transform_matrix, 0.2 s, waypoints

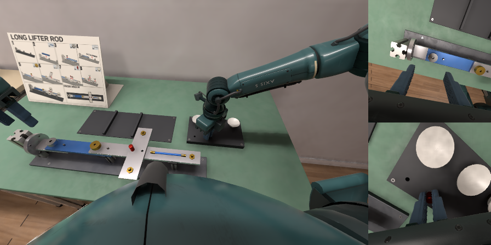R 400 -158 34, 0 0 -100, 56 -83 0, 11. L 416 368 206, 0 0 -100, -24 -97 0, 57. Base. Head -10 50. Camera 105 -13 486, 63 -11 -77, -17 -98 0
right matrix: 0.832 0.555 -0.005 0.400 0.555 -0.832 0.003 -0.158 -0.002 -0.005 -1.000 0.034; gripper: 0.011
left matrix: 0.970 -0.244 0.004 0.416 -0.244 -0.970 0.002 0.368 0.004 -0.003 -1.000 0.206; gripper: 0.057
base: 0.000 0.000 0.000
head: -0.173 0.873

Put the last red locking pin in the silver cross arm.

right matrix: 0.832 0.555 -0.004 0.400 0.555 -0.832 0.003 -0.158 -0.002 -0.005 -1.000 0.048; gripper: 0.000
